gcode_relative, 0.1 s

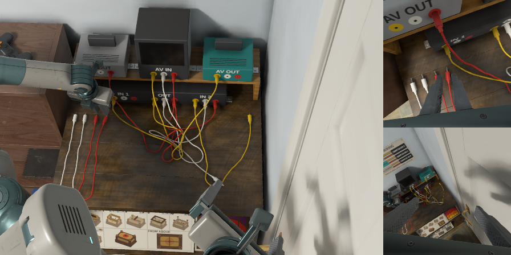R 305 -221 677, 66 30 -69, 5 -93 -36, 128. L 536 510 72, 24 12 -96, 45 -89 0, 20. Base. Camera -41 -419 1527, 41 38 -83, 66 -75 -1

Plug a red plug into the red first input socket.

T2 G91 G1 X0.1 Y0.3 Z-11.8 A-0.5 B1.1 C0.0 S20.2
